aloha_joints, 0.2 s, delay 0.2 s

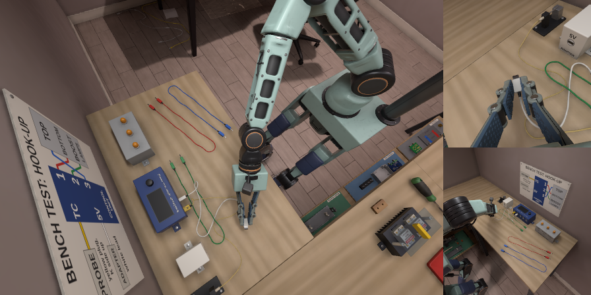R joints 46 53 53 116 20 10 88, 561 149 75, 35 62 -70, 87 -49 0, 15. Torso joints 345. Camera 682 101 744, -26 -28 -93, -84 54 7
[0.799, 0.922, 0.931, 2.025, 0.348, 0.180, 1.533, 0.11, 0.345]

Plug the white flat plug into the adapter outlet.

[0.767, 0.916, 0.981, 2.126, 0.485, -0.164, 1.647, 0.00, 0.345]
